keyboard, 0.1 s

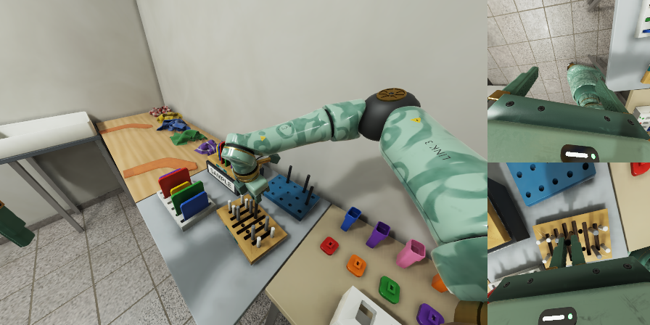R 40 397 365, 24 96 17, 57 1 -82, 11. L -411 249 121, 0 100 -1, 93 0 38, 110. Base. Head -22 35. Camera 532, 0 58 82, 100 0 0

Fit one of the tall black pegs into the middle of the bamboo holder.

R> f5 x11
